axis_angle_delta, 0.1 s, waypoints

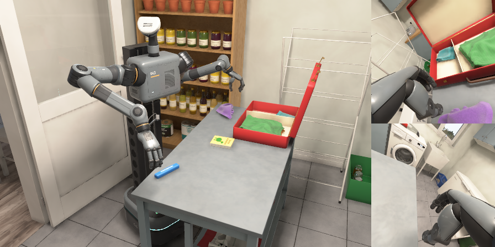R 564 -384 987, -1 -1 -100, 98 -18 0, 56, tips 16 11 124, 27 83 125, 6 83 124, -16 84 121. L 188 576 982, -2 -4 -100, -65 -76 4, 43, tips 17 -17 124, 26 -76 125, 6 -77 124, -15 -77 121. Base. Camera 1565 -1035 1748, -69 58 -44, 65 76 -2

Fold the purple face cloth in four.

right position: 0.0 0.0 -0.1; rotation: 0.33 -0.48 0.82 0.4; gripper: 5.6; thumb: 0.0 0.0 0.0; index: 0.0 -0.1 0.0; middle: 0.0 0.0 0.0; ring: 0.0 0.0 0.0
left position: -1.0 -0.2 -0.1; rotation: 0.27 0.21 0.94 1.1; gripper: 4.3; thumb: 0.0 0.0 0.0; index: 0.0 0.0 0.0; middle: 0.0 0.1 0.0; ring: 0.0 0.0 0.0
base: 0.0 0.0 0.0
